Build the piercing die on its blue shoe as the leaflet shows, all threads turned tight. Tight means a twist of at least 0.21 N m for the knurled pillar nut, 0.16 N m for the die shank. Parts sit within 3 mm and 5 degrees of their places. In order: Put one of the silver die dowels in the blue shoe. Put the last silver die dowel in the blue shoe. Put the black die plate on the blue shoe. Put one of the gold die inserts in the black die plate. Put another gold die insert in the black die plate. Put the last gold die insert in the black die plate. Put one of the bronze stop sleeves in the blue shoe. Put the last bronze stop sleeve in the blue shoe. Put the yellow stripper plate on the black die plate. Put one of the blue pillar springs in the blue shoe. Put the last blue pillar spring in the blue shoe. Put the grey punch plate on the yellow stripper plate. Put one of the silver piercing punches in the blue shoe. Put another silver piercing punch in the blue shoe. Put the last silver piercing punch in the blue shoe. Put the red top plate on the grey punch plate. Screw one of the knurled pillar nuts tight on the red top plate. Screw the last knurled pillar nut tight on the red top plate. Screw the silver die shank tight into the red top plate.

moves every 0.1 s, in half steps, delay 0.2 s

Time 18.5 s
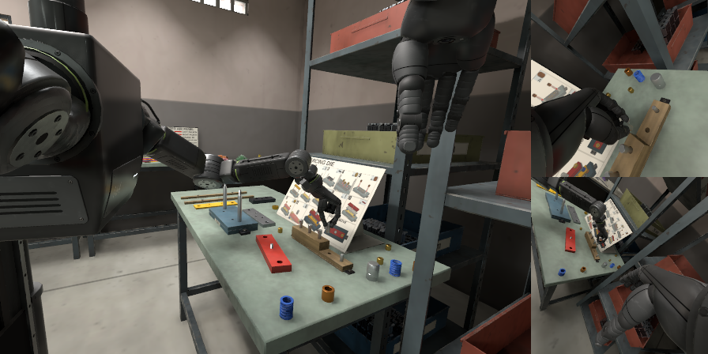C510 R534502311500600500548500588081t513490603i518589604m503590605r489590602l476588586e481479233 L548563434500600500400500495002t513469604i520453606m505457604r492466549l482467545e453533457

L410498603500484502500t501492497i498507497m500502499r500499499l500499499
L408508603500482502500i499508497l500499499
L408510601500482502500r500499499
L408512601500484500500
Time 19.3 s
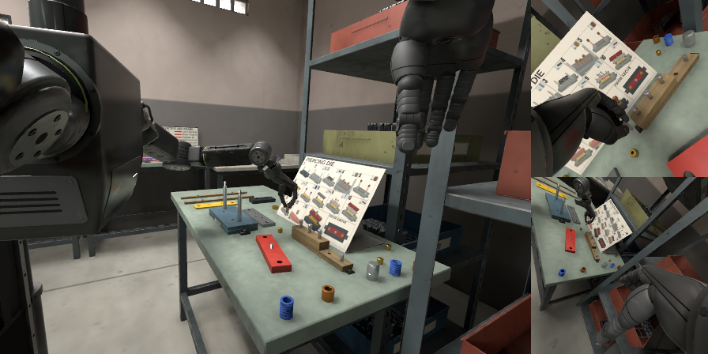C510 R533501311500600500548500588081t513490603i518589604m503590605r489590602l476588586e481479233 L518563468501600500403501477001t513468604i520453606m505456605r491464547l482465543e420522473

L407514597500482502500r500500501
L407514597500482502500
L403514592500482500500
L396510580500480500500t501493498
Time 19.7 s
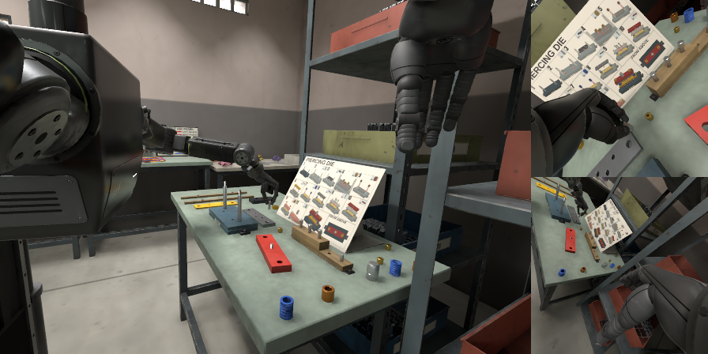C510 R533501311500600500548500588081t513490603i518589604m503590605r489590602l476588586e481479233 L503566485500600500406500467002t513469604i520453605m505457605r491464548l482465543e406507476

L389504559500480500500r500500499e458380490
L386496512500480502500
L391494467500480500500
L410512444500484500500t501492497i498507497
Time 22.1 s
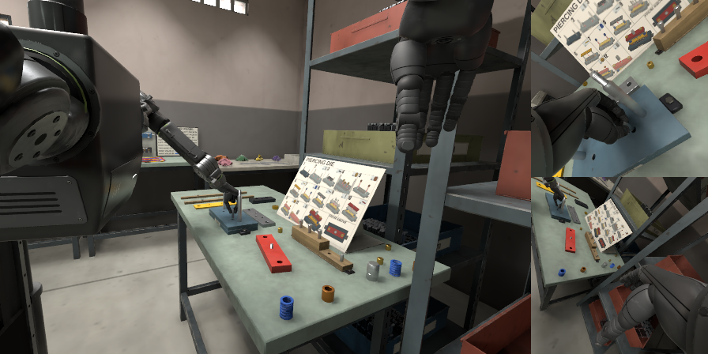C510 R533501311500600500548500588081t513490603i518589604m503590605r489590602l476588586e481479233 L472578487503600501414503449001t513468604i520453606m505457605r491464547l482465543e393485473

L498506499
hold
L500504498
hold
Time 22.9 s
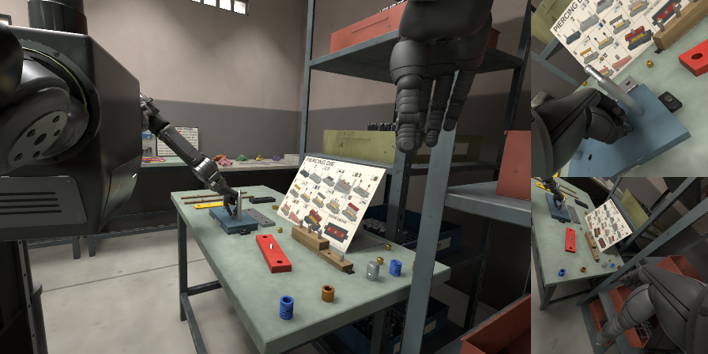C510 R533501311500600500548500588081t513490603i518589604m503590605r489590602l476588586e481479233 L471580487504600501414504448001t513468604i520453606m505457605r491464547l482465543e394487473

L500508498
L500508498
L498510499
hold
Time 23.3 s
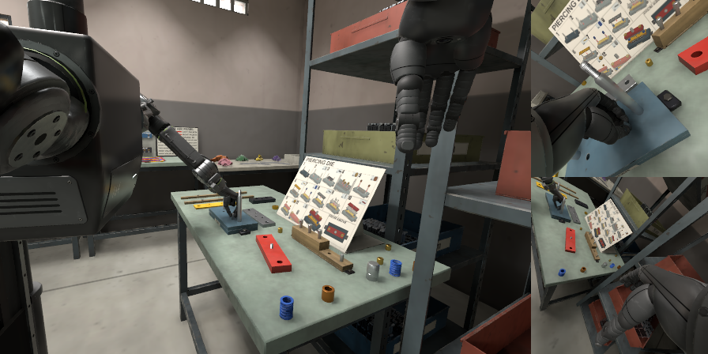C510 R533501311500600500548500588081t513490603i518589604m503590605r489590602l476588586e481479233 L471581487504600501414504448001t513469604i520453606m505457605r491464547l482465543e394488473

hold
L500500498
hold
hold
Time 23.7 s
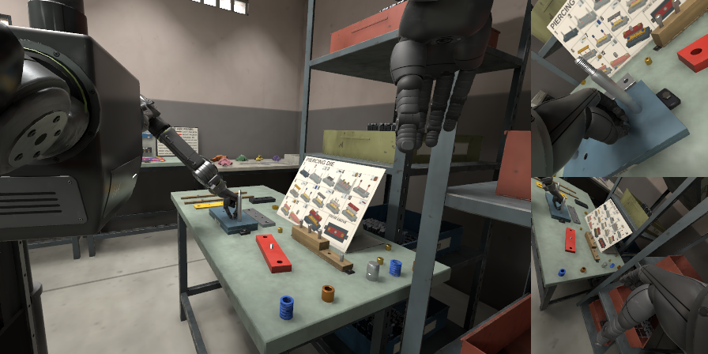C510 R534501311500600500548500588081t513490603i518589604m503590605r489590602l476588586e481479233 L471582487504600501414504448001t513468604i520453606m505457605r491464547l482465543e394488473

Lt500495499i499506498m500499500
Lt500499500i500501500m500499500
Lt500501500i500499500
Lt500501500i500498500m500499500
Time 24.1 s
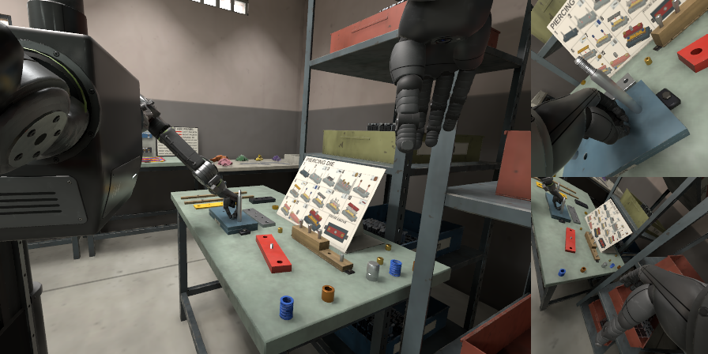C510 R533501311500600500548500588081t513490603i518589604m503590605r489590602l476588586e481479233 L471582487504600501414504448002t513469604i520452606m505457605r491464547l482465543e394488473

Lt500502499m500498500
Lt500503500i499498500m500497500
Lt500507500i499493499m500489500r500500501l500500501
Lm500486501r500502505l500501503
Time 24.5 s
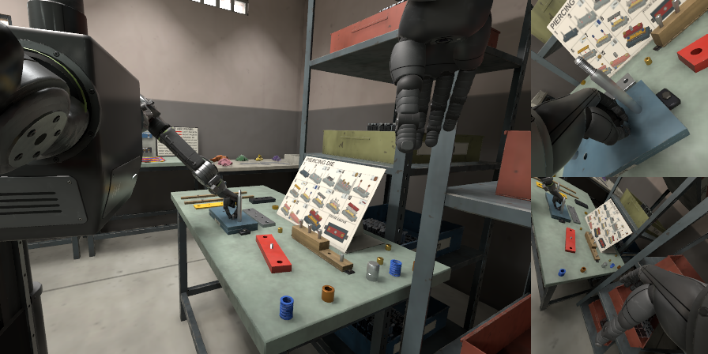C510 R533501311500600500548500588081t513490603i518589604m503590605r489590602l476588586e481479233 L471582487504600501414504448006t513471604i520450606m505455604r491464547l482465543e394488473

Lt500504501i500495500r500501503
Lm500496500r500502505l501502504
Li501500500m500501500r500500503l500500503
hold
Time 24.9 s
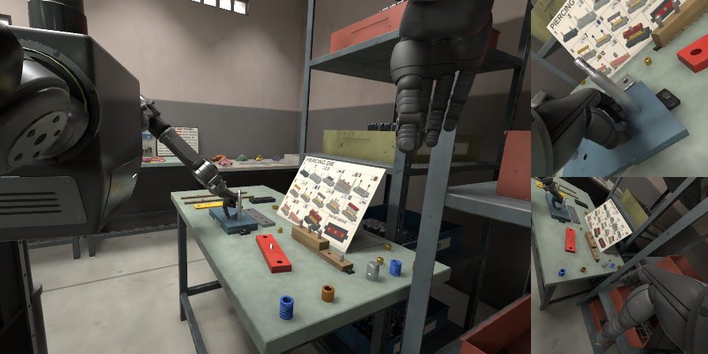C510 R534501311500600500548500588081t513490603i518589604m503590605r489590602l476588586e481479233 L472582487504600501414504448021t513477605i519444606m505442605r492465551l482466546e394488473

Lr500500502l500500501
Ll500500501
L498496500
L498488499r500500501
L498480499l501500501
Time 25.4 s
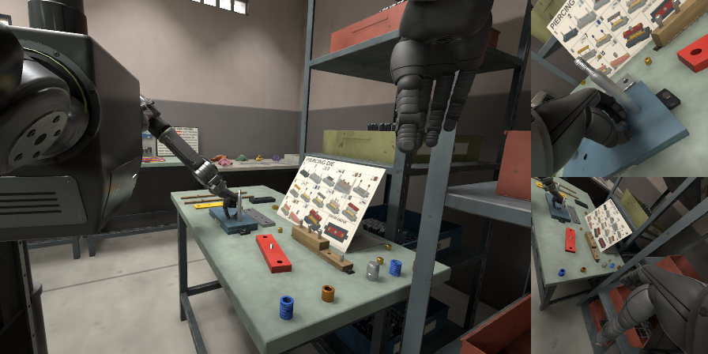C510 R534501311500600500548500588081t513490603i518589604m503590605r489590602l476588586e481479233 L471582487504600501414504448020t513477605i520444605m505444605r492466554l481467549e394488473

L498470499
L498468499r500501501
L500470498
L500476498l500501500
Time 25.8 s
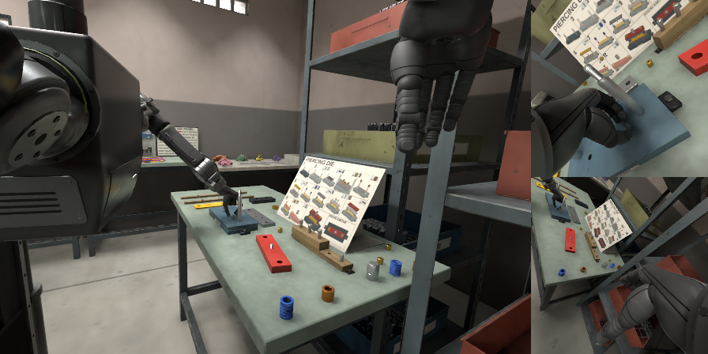C510 R533501311500600500548500588081t513490603i518589604m503590605r489590602l476588586e481479233 L471578487504600501414504448020t513477605i520444605m505444605r492466555l482467550e393485473

hold
hold
hold
L505484513
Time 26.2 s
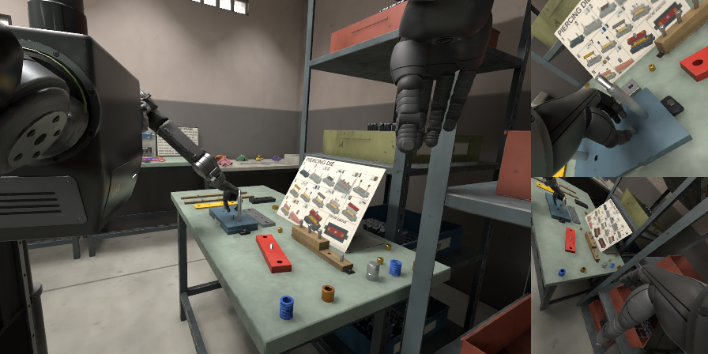C510 R534501311500600500548500588081t513490603i518589604m503590605r489590602l476588586e481479233 L472575487504600501414504448020t513477605i520444605m505444605r492467556l482467550e393483472

L515466525
L522438538
L524416539
L516396525
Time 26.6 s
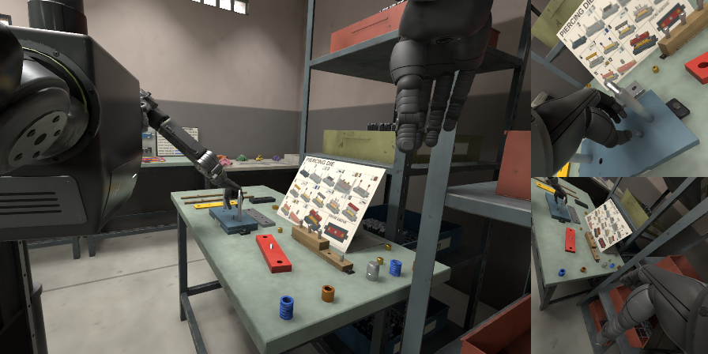C510 R533501311500600500548500588081t513490603i518589604m503590605r489590602l476588586e481479233 L474571491504600501415504448020t513477605i520444605m505444605r492467556l482468550e393481472

L503386503
L489394480
L479412464
L476438461
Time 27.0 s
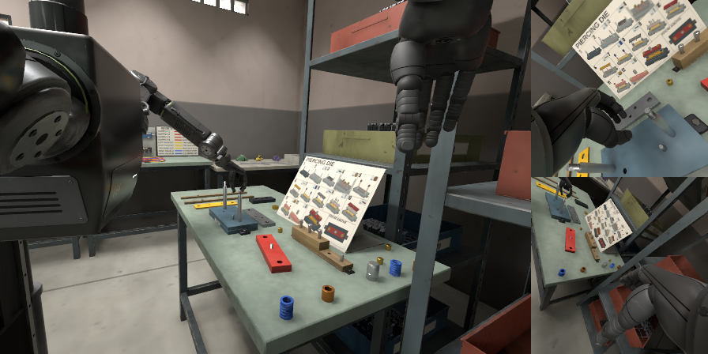C510 R534501311500600500548500588081t513490603i518589604m503590605r489590602l476588586e481479233 L475553493504600501415504448020t513477605i520444605m505444605r492467556l482468550e393466467

L479456466
L486476479
hold
hold
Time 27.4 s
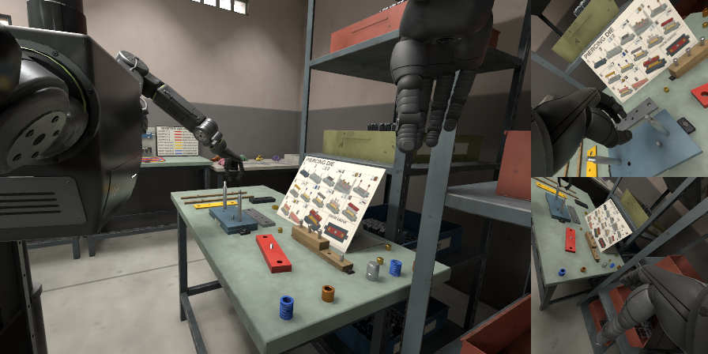C510 R533501311500600500548500588081t513490603i518589604m503590605r489590602l476588586e481479233 L472544488504600501414504448020t513477605i520444605m505444605r492467556l482468550e390457461

hold
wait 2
L504500499
L520502499500502498500e504522516
L547506499499506496500e510550533
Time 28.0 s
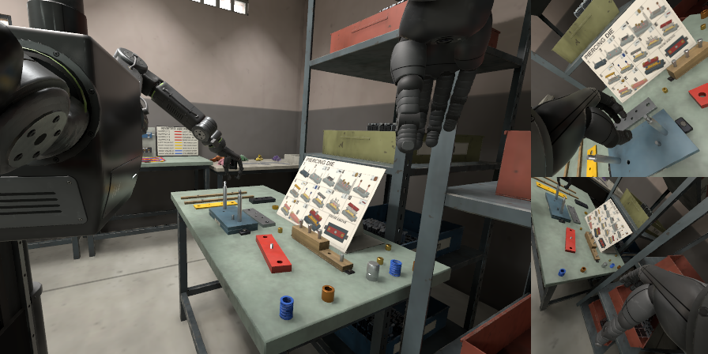C510 R533501311500600500548500588081t513490603i518589604m503590605r489590602l476588586e481479233 L472544487504600501414504448020t513477605i520444605m505444605r492467556l482468550e391457461

L576506498499508494500e514574546
L597506492496508491500e524602556
L612504486491508488500e535626557
L618500477483508488500e544646553
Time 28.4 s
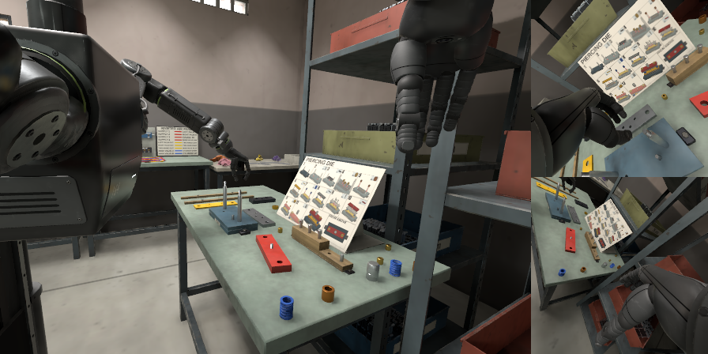C510 R534501311500600500548500588081t513490603i518589604m503590605r489590602l476588586e481479233 L483545487507600499413505452020t513477605i520444605m505444605r492467556l482468550e393468468

L616496469476508487500
L606492463470508489500
L591492459466510488500
L572494457465512490500e562636499
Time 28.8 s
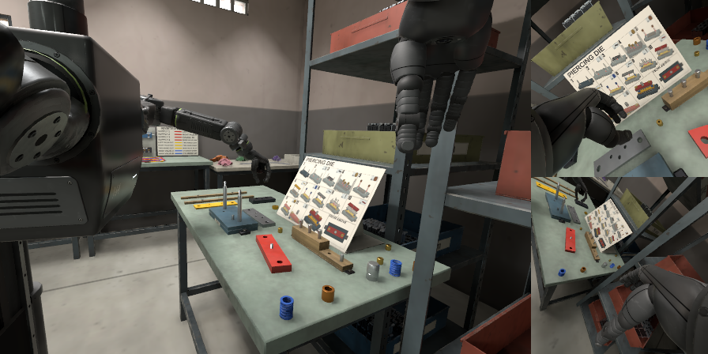C510 R534501311500600500548500588081t513490603i518589604m503590605r489590602l476588586e481479233 L503545482512598486411505455020t513477605i520444605m505444605r492467556l482468550e402494476

L554494460467512492500e557616490
L537496466471510493500e544594485
L523498476478508495500e533568485
L511500485
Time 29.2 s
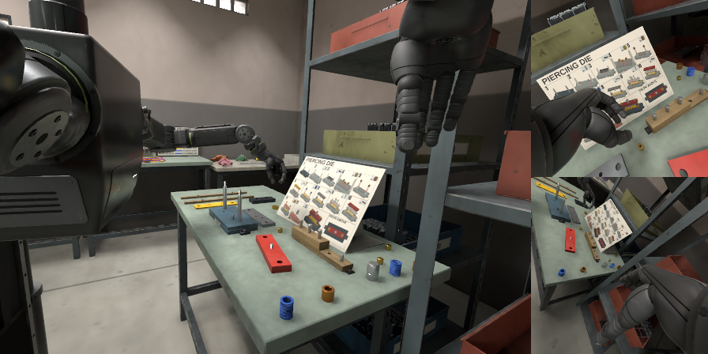C510 R534501311500600500548500588081t513490603i518589604m503590605r489590602l476588586e481479233 L514544474515593466408501461020t513477605i520444605m505444605r492467556l482468550e411514475

hold
hold
hold
L499500496
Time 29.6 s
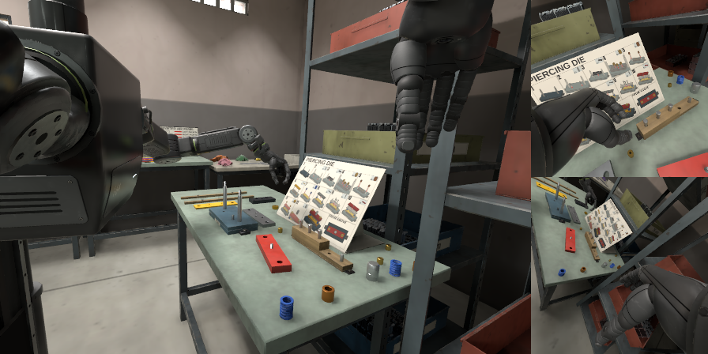C510 R533501311500600500548500588081t513490603i518589604m503590605r489590602l476588586e481479233 L516544472515591461407499463020t513477605i520444605m505444605r492467556l482468550e414519474

L511506485504506499500
L523514468506514500500
L540526447511526503500
L552536429516532504500
L562542419517538504500
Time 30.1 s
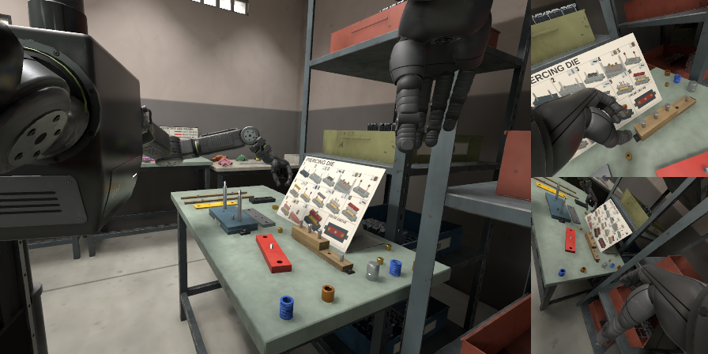C510 R533501311500600500548500588081t513490603i518589604m503590605r489590602l476588586e481479233 L519546468512592463405500469020t513477605i520444605m505444605r492467556l482468550e418522473

L565542414519540503500
L566544409519542501500
L566544409521542501500
L566544409520540499500
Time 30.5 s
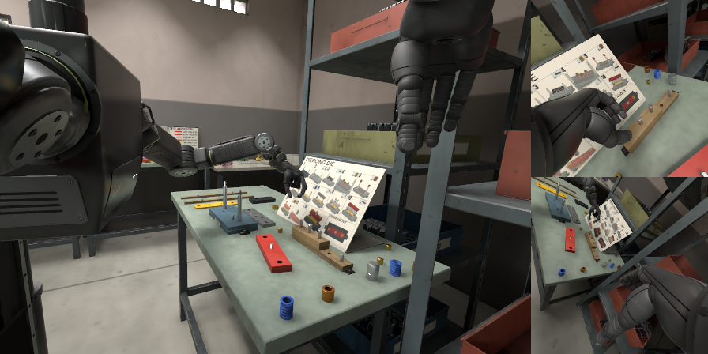C510 R534501311500600500548500588081t513490603i518589604m503590605r489590602l476588586e481479233 L530554454502596471400500492020t513477605i520444605m505444605r492467556l482468550e433530467

L566544409520540497500
L566544409519540495500
L566546409519540495500
L565546412519542493500
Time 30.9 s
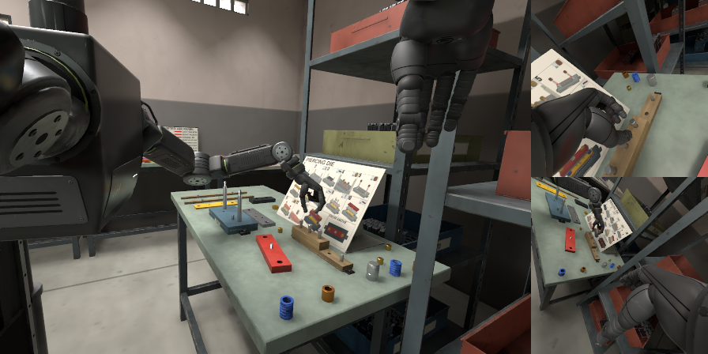C510 R534501311500600500548500588081t513490603i518589604m503590605r489590602l476588586e481479233 L541562439497599483401500517020t513477605i520444605m505444605r492467556l482468550e447534460

L563544412519540493500
L556540420518536491500
L549538432515532492500
L532538453511522493500
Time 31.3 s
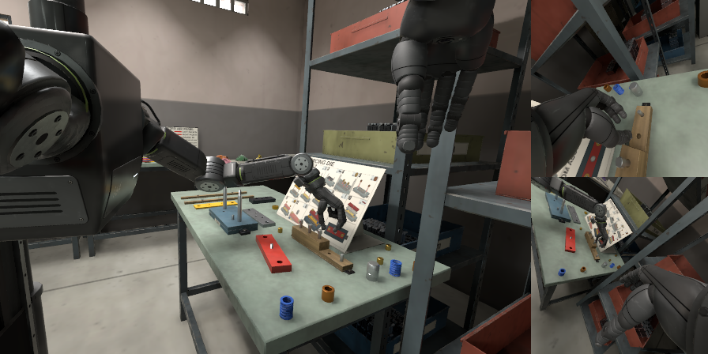C510 R534501311500600500548500588081t513490603i518589604m503590605r489590602l476588586e481479233 L553570424498600495408500540020t513477605i520444605m505444605r492467556l482468550e460536450

L518536475505512497500
L506526490
L500514498
hold
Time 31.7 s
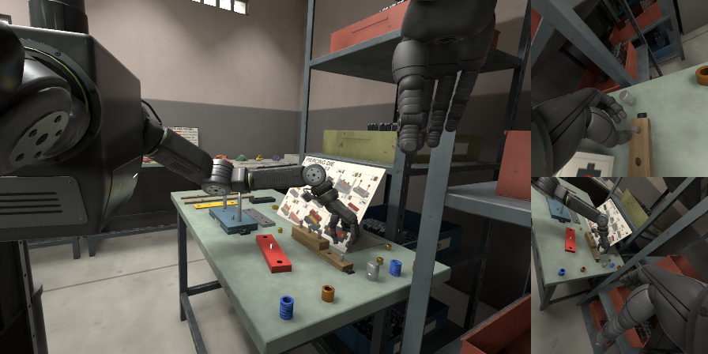C510 R534501311500600500548500588081t513490603i518589604m503590605r489590602l476588586e481479233 L557576418500600500413500549020t513477605i520444605m505444605r492467556l482468550e465538444

L496500501
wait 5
L497498503
hold
hold
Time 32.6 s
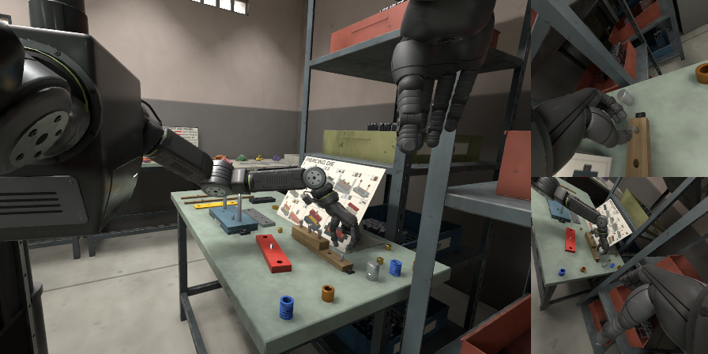C510 R534501311500600500548500588081t513490603i518589604m503590605r489590602l476588586e481479233 L557577418500600500413500549020t513477605i520444605m505444605r492467556l482468550e464538444

hold
L498510499
L498520499
L498530499
L498534499
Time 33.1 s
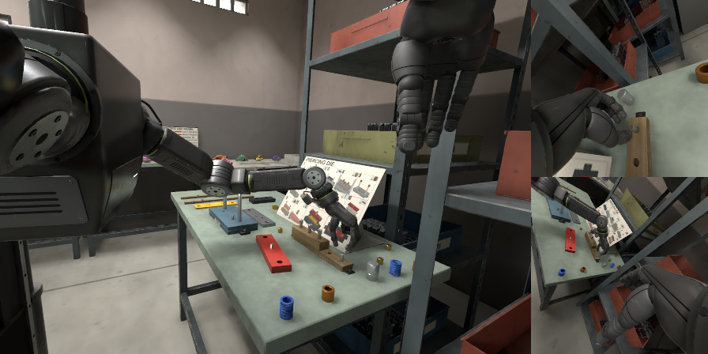C510 R534501311500600500548500588081t513490603i518589604m503590605r489590602l476588586e481479233 L557578418500600500413500549020t513477605i520444605m505444605r492467556l482468550e464538444

L498532499
L498526499502502500500
L498514500
hold
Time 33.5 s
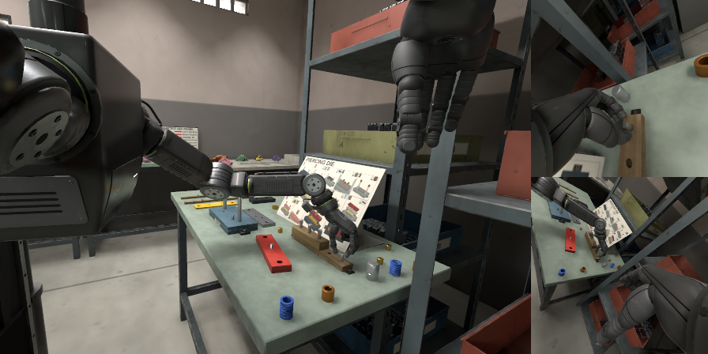C510 R534501311500600500548500588081t513490603i518589604m503590605r489590602l476588586e481479233 L557583418500600500413500549020t513477605i520444605m505444605r492467556l482468550e464540442

hold
hold
Lt500496500i500502500m500503500
Lt500494500i500504500m500505500
Lm500505500
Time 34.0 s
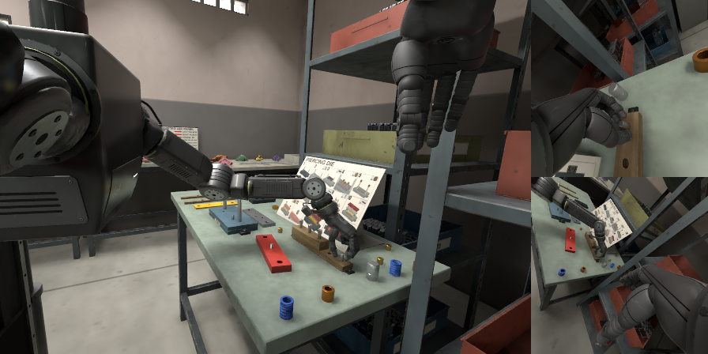C510 R534501311500600500548500588081t513490603i518589604m503590605r489590602l476588586e481479233 L557585418500600500413500549019t513476605i520445605m505445605r492467556l482468550e464540442

Lt500494500i500504500m500505500
Lt500495500i500504500m500505500
Lt499495500i500504500m500505500
Lt499494500i500505500m500505500
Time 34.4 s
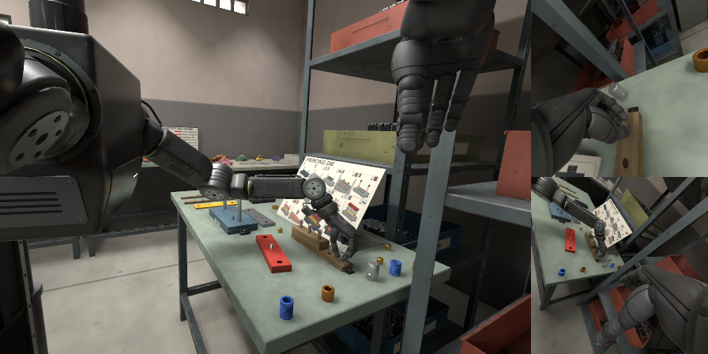C510 R534501311500600500548500588081t513490603i518589604m503590605r489590602l476588586e481479233 L557585418500600500413500549007t513469605i520449605m505451605r492467556l482468550e464540442

Lt499499499i500505500m500500499
L498500500t500498499i500502500m500502499
Lt501492497i499501499m500504498r500500499
Lt501487496i499502499m500507498r500500498l500499498
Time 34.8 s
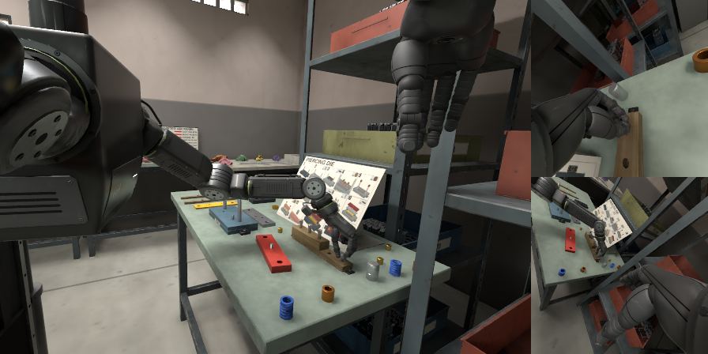C510 R534501311500600500548500588081t513490603i518589604m503590605r489590602l476588586e481479233 L557585418500600500413500549004t512469605i521453606m505452606r492467556l482468550e464540442

Lt501489497i499502499m500505498r500500497l501500498
L498496500i499503499
L498484500t500492497i499504498r500500498l501500498
L498466500r500500498
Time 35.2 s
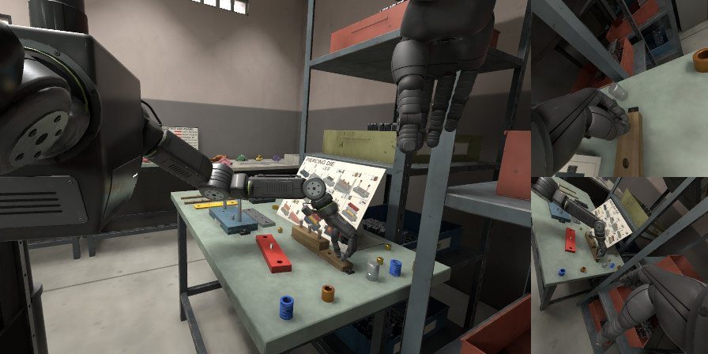C510 R534501311500600500548500588081t513490603i518589604m503590605r489590602l476588586e481479233 L557585418500600500413500549002t513467605i520452606m505453606r492467553l482467548e464540442

L498438500
L494416500498502499500r500500498l500500498
L482414494498514500500
L470426489500528500500
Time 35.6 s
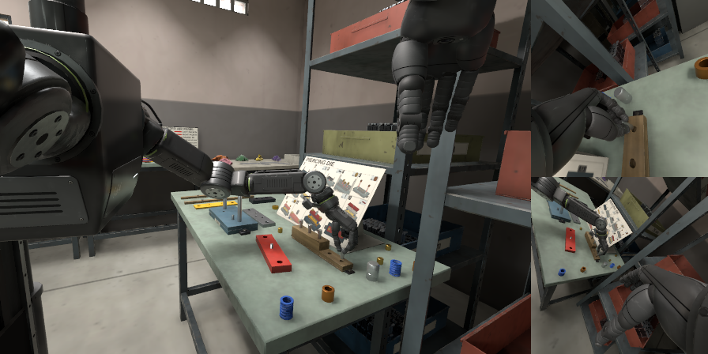C510 R534501311500600500548500588081t513490603i518589604m503590605r489590602l476588586e481479233 L557576418500600500413500550002t513467605i520452605m505453606r492467551l483467546e465538444

L459452483500538500500t500490497i499504499m500506497r500499498l500499499
L454472483500544500500t500489496l500499499e490488519
L452488481500546500500t500488496i499505499m499507497e491486521
L454496481498548500500r500499499l500499499e493480522
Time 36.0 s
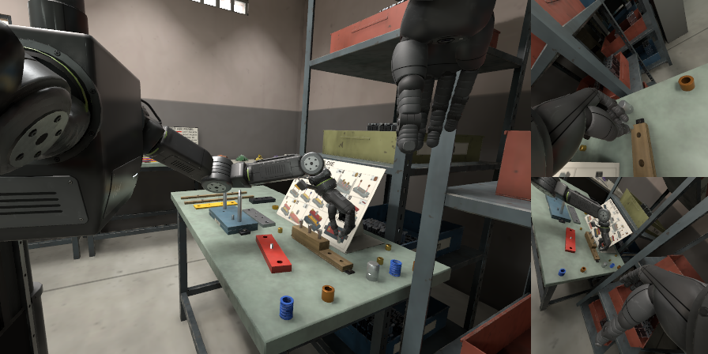C510 R534501311500600500548500588081t513490603i518589604m503590605r489590602l476588586e481479233 L552566415501600500424500565002t513467605i520452605m506453606r492466549l482466544e463535448

L454498481498548500500r500499499l500499499e493478522
L452500481498546500500t501488496m500506497e495476522
L452498481500546500500e497476519
L452498481500546502500r499499499l500500499e498474517
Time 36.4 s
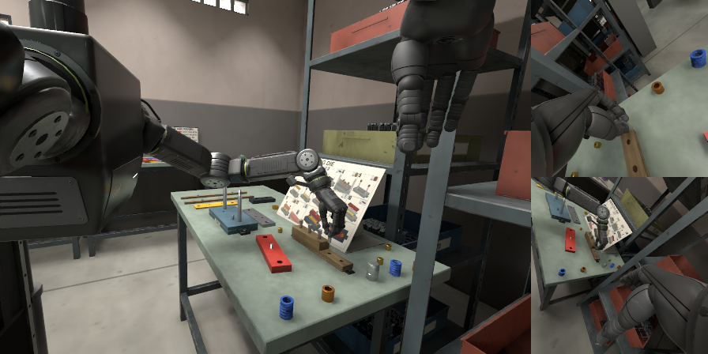C510 R534501311500600500548500588081t513490603i518589604m503590605r489590602l476588586e481479233 L544566412501600500445501583000t513465604i521452606m505454605r492465548l482465543e462532452

L451498479500548502500e501474514
L452500481499546502500e503474514
L456500482498542500500e503476512
L461500485498536500500e504476509
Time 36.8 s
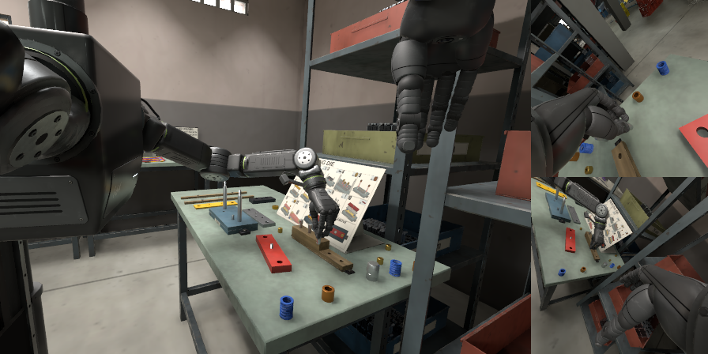C510 R534501311500600500548500588081t513490603i518589604m503590605r489590602l476588586e481479233 L536565409501600500469500595000t514465605i521451606m505454605r491464547l482465543e461527455

L470498489500528500500e506478507
L477498491500522500500t500491497i498505498m500504498e505482505
L486498495t500492497i498504498
Ll500500501
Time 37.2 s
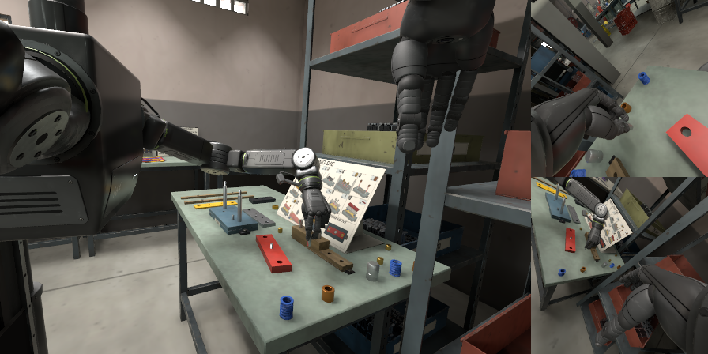C510 R534501311500600500548500588081t513490603i518589604m503590605r489590602l476588586e481479233 L531565406501600500487500599000t514465605i521451606m505454605r491464547l482465543e461523457

Lr500500501
Lm500503498
hold
hold
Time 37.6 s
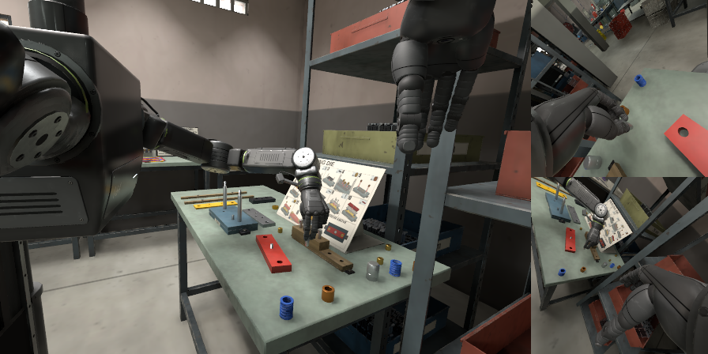C510 R534501311500600500548500588081t513490603i518589604m503590605r489590602l476588586e481479233 L530565406500600500490500599000t514465604i520450606m505454605r491464548l481465543e461523457

B500502500
B499507499
L496500501 B497514497
B496522496
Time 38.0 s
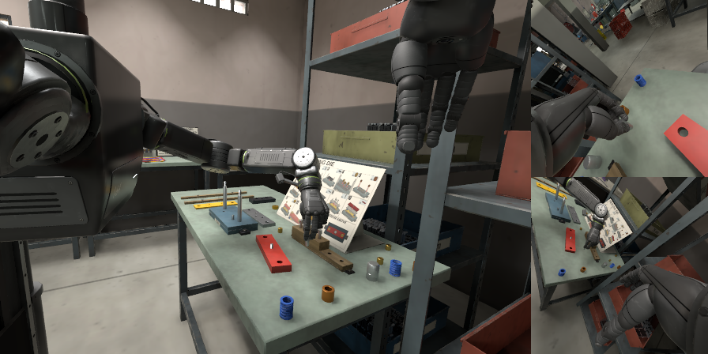C510 R533502311500600500548500588081t513490603i518589604m503590605r489590602l476588586e481479234 L530565407500600500490500599000t514465604i520450606m505454605r491464548l481465543e461523458

B495530495
Lt499493498 B494537493
B493543492
B492548491
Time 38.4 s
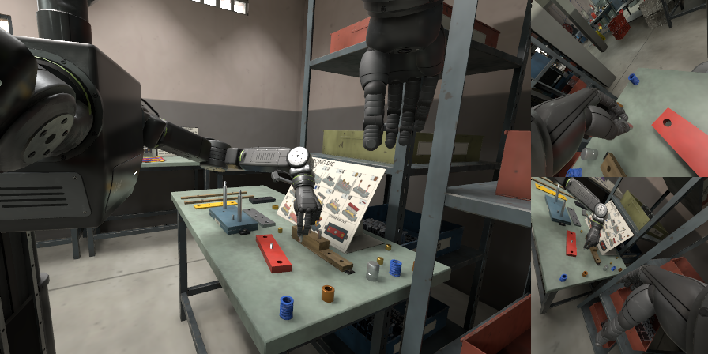C510 R527501321500600500550500587081t513490603i518589604m503590605r489590602l476588586e474479244 L525565416500600500491500600001t514465604i520450606m505454605r491464548l481465543e457523469

B491554491
B490559490
B490563489
B490566488
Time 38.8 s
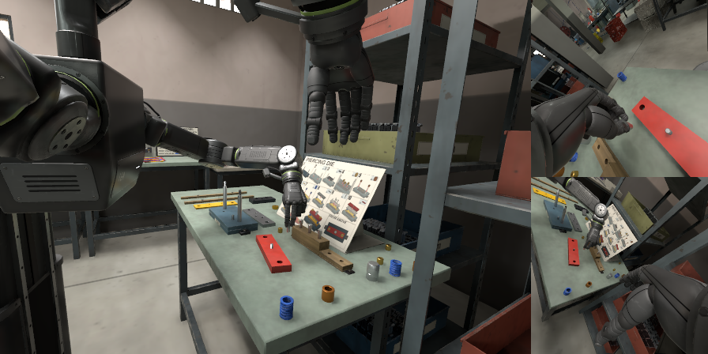C510 R517502339500600500552500585081t513490603i518589604m503590605r489590602l476588586e461479263 L518565434500600500494500600001t514465605i520450606m505454605r491464548l481465543e451523488

B489568487
B488570487
B488571487
B489571488
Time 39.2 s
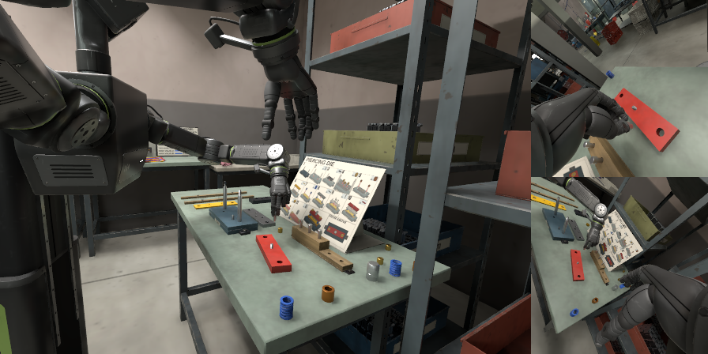C510 R504502362500600500555500583081t513490603i518589604m503590605r489590602l476588586e445479289 L509566457500600500498500600001t514465605i520450606m505454605r491464548l481465543e444523514

B489570488
B489568488
B489565488
Lt498492497m500503499 B490562489
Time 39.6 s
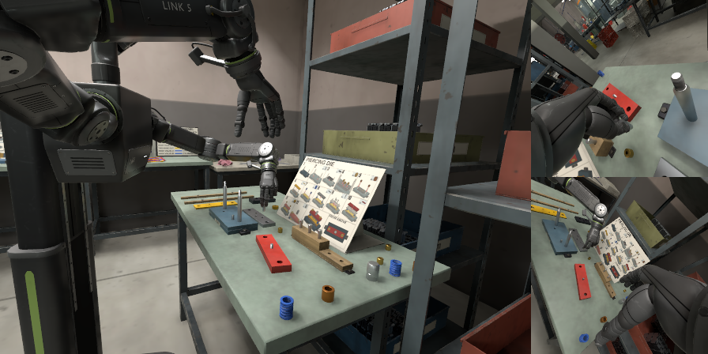C510 R492501387500600500558500581081t513490603i518589604m503590605r489590602l476588586e431479316 L500566482500600500502500600001t514465605i520450606m505454605r491464548l481465543e438523541

B490558490
B491553490
B492548491
B494542492
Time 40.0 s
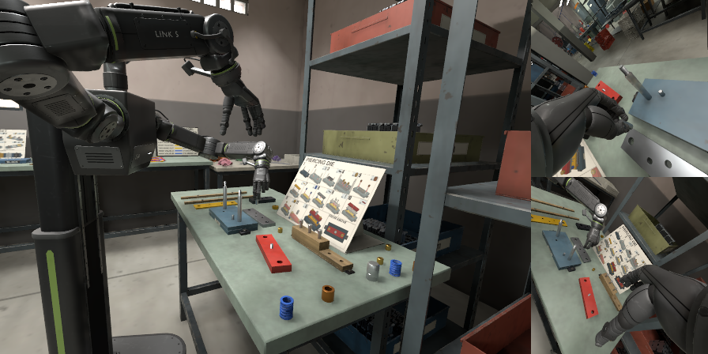C510 R482501408500600500561500579081t513490603i518589604m503590605r489590602l476588586e419479338 L493566503500600499505501600001t513465605i520450606m505454605r491464548l481465543e433523563

B494535494
B495528495
B497521496
B498513498
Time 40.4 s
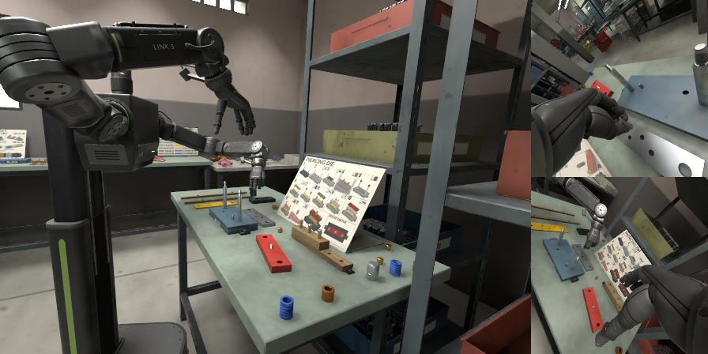C510 R477501422500600500562500578081t513490603i518589604m503590605r489590602l476588586e412479353 L490566516500600499507501600001t513465605i520450606m505454605r491464548l481465543e431523577

Lt499492497m500504498l501500500
L499498496t499491497r500500499
hold
Li499506498
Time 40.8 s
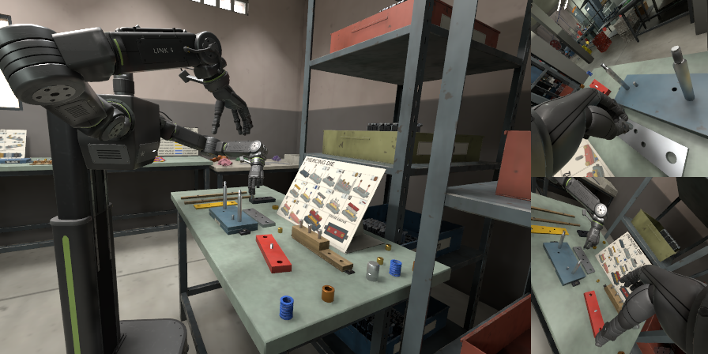C510 R476501424500600500563500578081t513490603i518589604m503590605r489590602l476588586e411479356 L489566518500600499507501600000t513465605i520450606m505454605r491464548l482465543e430523580

Lr500499499
Ll500500499
Lt499490496m500505498
hold
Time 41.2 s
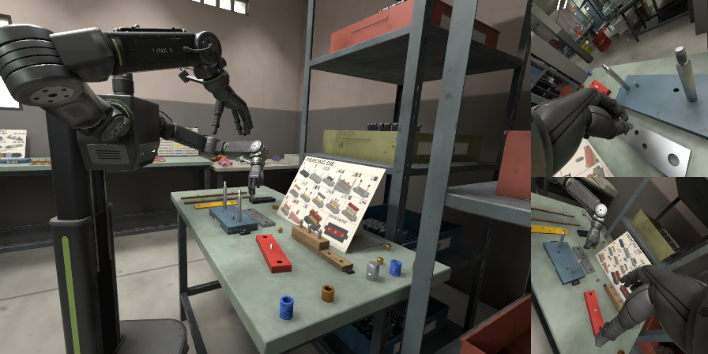C510 R476501424500600500563500578081t513490603i518589604m503590605r489590602l476588586e411479356 L489565518500600500507500600000t513465605i521450606m505454605r491464547l482465543e430523580

hold
L489500499500508500500
L481502497500516500500t500490496e504494499
L469506493500526500500e503486503
